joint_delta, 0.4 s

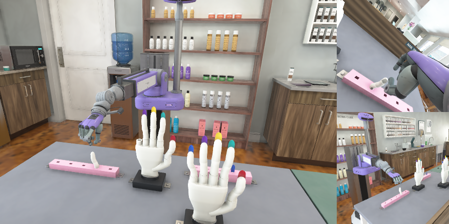R joints 21 87 75 16 -33 -19, 737 -216 920, 31 -5 -95, 93 -18 32, 9, tips 18 28 104, 18 68 105, 7 36 87, -8 31 78, -18 33 71. Torso joints 600. Base. Camera 1468 64 1317, -95 3 -32, 2 100 3

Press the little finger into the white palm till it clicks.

R502492501503506495501t500500500i500500500m499499500r500500500l500500500 B500500500
